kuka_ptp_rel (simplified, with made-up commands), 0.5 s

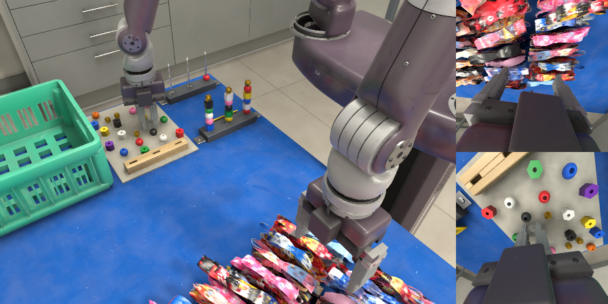R joints 25 40 31 87 1 22 -97, 424 -356 19, 0 0 -100, 95 -32 0, 17. L joints -2 19 26 115 0 19 2, 373 179 107, 0 0 -100, 0 -100 0, 94. Torso joints 766. Base. Camera 650 329 566, -41 -61 -68, -83 56 0

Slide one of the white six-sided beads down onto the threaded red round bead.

R: PTP_REL {A1 0.89, A2 -3.30, A3 -0.24, A4 2.50, A5 -0.98, A6 1.66, A7 2.52}
R: GRIP(0.3)
L: PTP_REL {A1 0.02, A2 -0.06, A3 0.02, A4 0.07, A5 0.01, A6 -0.05, A7 -0.03}
